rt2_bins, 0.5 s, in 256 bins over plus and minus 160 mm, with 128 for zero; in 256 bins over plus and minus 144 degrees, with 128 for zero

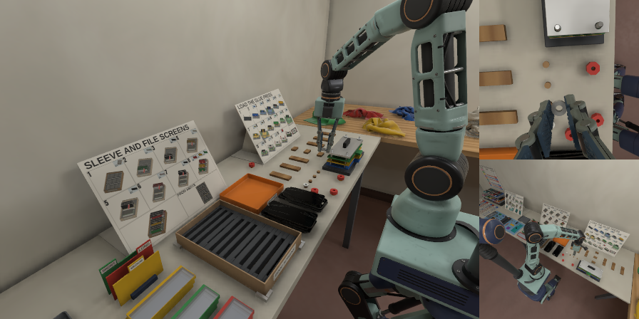R 364 -225 966, 1 0 -100, -98 -21 -1, 19. Base. Camera 81 680 1360, 55 -71 -44, -80 -59 -5

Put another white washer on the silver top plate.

0 88 55 127 128 128 128 227 128 128 128
